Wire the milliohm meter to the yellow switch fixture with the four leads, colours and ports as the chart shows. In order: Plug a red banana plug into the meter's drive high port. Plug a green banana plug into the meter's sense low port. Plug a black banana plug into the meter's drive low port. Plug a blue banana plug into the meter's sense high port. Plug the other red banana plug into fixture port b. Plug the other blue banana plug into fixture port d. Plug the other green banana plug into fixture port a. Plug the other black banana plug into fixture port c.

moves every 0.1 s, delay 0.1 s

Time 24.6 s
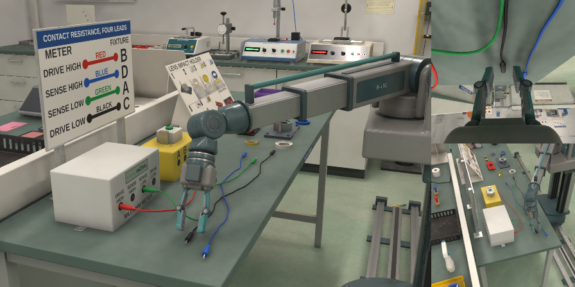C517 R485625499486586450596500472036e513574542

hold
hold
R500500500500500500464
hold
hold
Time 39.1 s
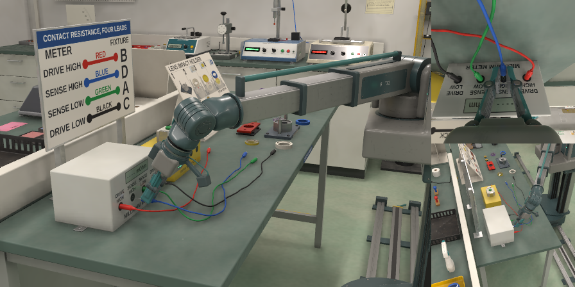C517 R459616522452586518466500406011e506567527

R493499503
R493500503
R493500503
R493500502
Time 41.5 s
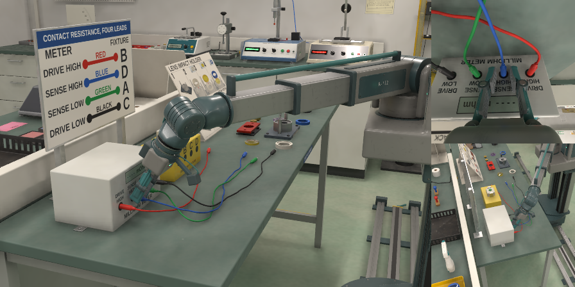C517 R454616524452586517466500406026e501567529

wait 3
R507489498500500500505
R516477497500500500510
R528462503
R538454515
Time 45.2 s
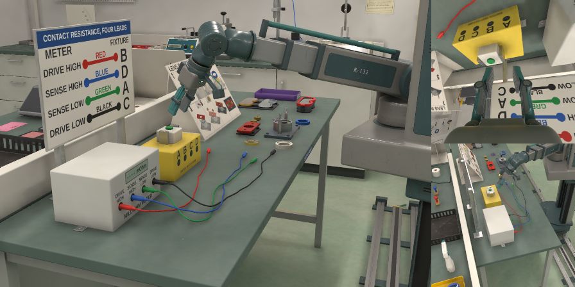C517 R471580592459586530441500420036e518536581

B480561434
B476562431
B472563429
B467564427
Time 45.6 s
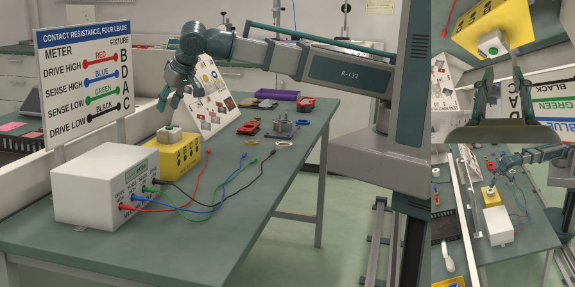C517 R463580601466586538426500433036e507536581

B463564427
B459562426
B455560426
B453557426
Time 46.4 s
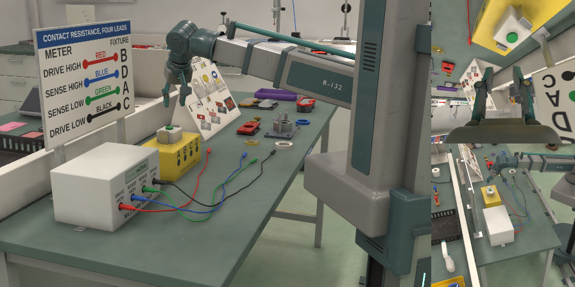C517 R469580614485586549404500471036e499536576

R500500500 B449535435
B451530438
B453526441
B456522445
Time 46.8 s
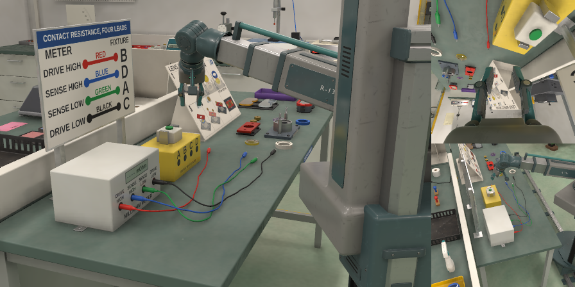C517 R481580615495586551400500490036e504536572

B459518449
B463514454
B467512459
B472509464
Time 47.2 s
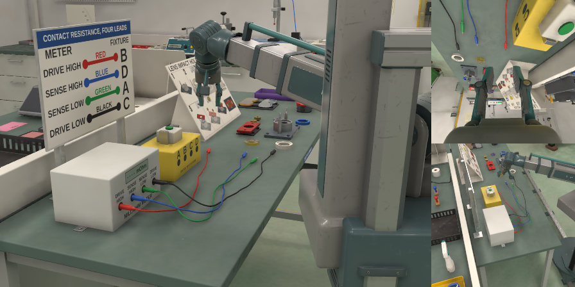C517 R495580614503586551400500506036e511536569

B476506469
B480505474
B485504480
B489503486
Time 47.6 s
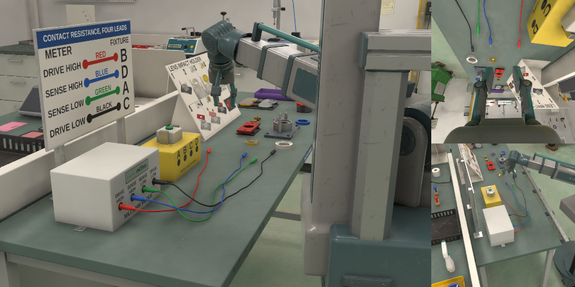C517 R505579613508586551401500516036e517536566

B494501492
hold
hold
hold
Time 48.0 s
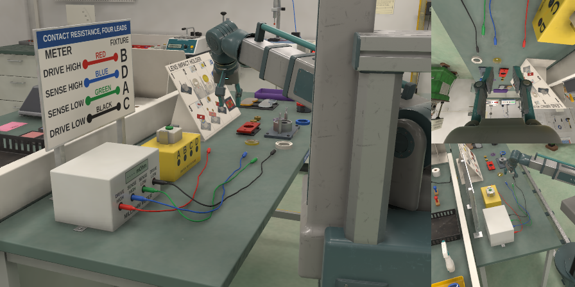C517 R508579613509586550402500518036e519536565

hold
hold
hold
R495508507499498500500
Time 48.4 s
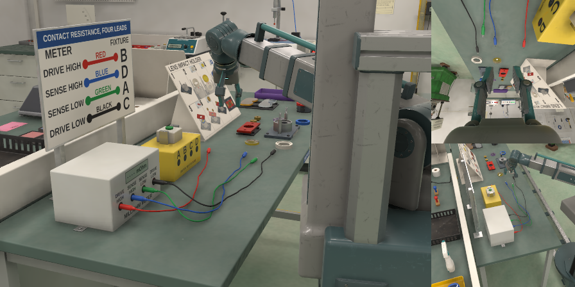C517 R508580613510586550402500518036e518536565

R490516515498495500500
R482529528497491501500
R476538537497488501500
R473544542496486501500
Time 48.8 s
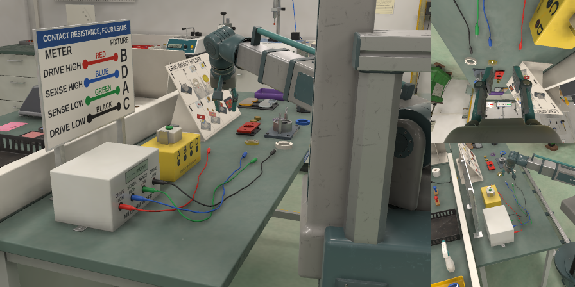C517 R505586618506587549401500512036e517539570

R471547544496486500500
R474550543496487500500
R478551541497489500500
R485546533
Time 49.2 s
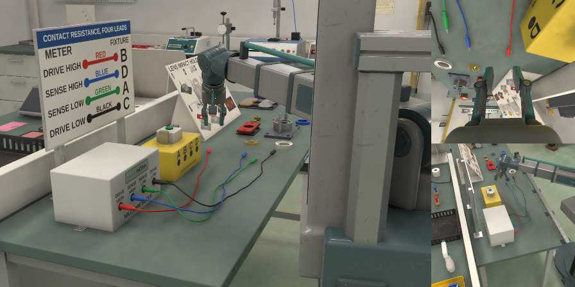C517 R495601633499589545400501497036e511551585

R491538525499496501500
R496524514
hold
R500504502
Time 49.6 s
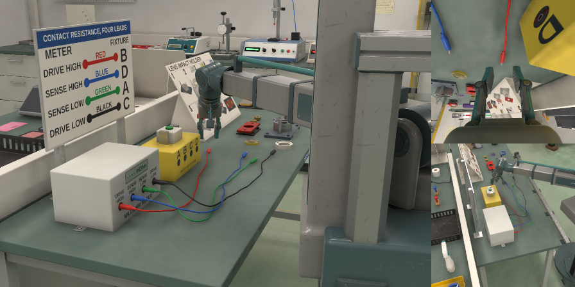C517 R492613640496590544400500492036e509562595

hold
hold
R500500500
R500506503
R499517509
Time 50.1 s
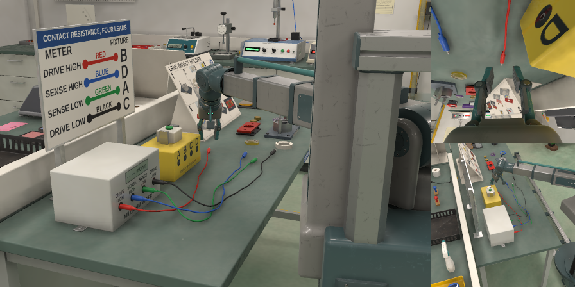C517 R492614641496590544400500492036e509563595

R499528514
R499533517
R499530515500501500500
R499523511
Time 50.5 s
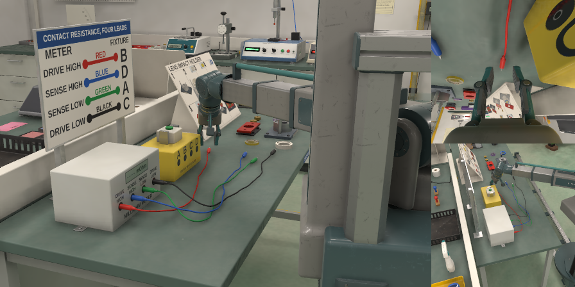C517 R492621644496590544400500492036e508569599

R499514507
hold
hold
hold
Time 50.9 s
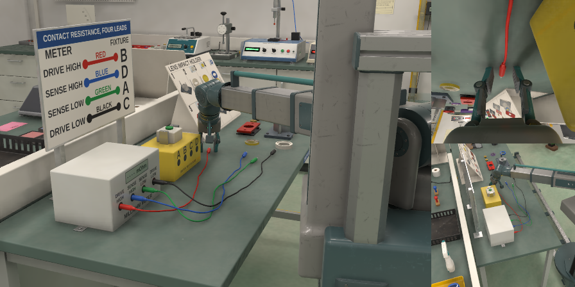C517 R492627647497590544400500493036e508574602

R500500500500500500464
hold
hold
hold
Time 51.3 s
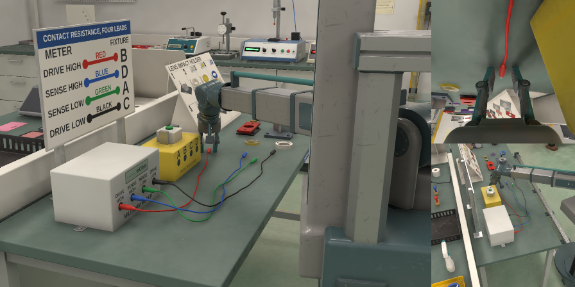C517 R492627647497590544400500493026e508574602

hold
hold
hold
hold
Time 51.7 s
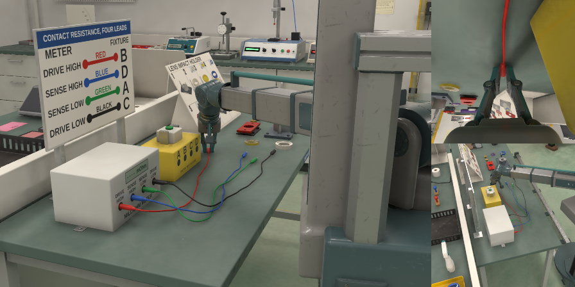C517 R492627647497590544400500493011e508574602

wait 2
R504489495500495500500
R508477489500490500500
R513461477500481500500
R515453466500475500500
R512459451500470500500
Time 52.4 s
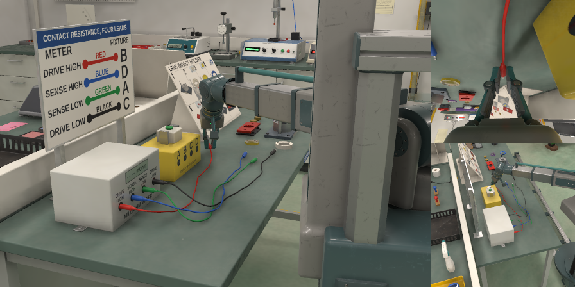C517 R494621644492590543401500483011e512569599

R506471440500467500500
R500485431500466500500
R497493426500465500500
R496497424500465500500
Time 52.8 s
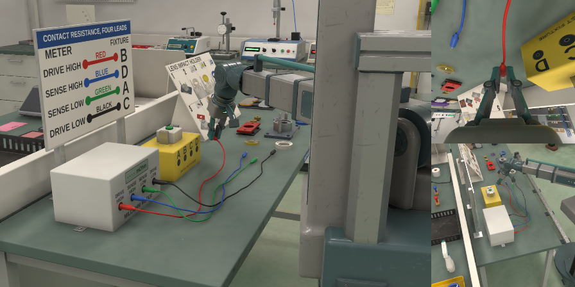C517 R497610627478590538413500450010e523559584

R495499425500465500500
R489505433499465500500
R482511445499466500500
R476518467499471500500
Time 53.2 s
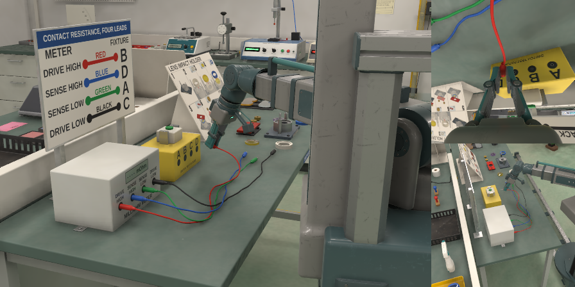C517 R495609602465590527439501421010e529559566

R475521486499478500500
R481517498500487500500
hold
hold
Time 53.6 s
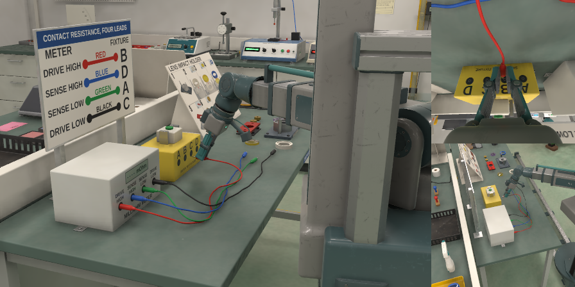C517 R488615594459590516464500407010e526564565

hold
hold
R500500500
hold
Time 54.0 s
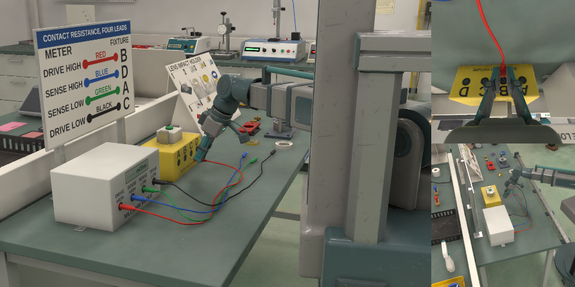C517 R487616594459590516465501406011e525565565

R498500500
R496500501
R494500502
R493499503
R493499503
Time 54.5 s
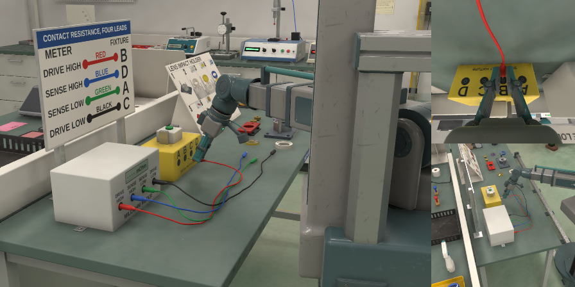C517 R486616594459590516465501406011e524565565

R493499503
R493500502
R493500502
R493500502
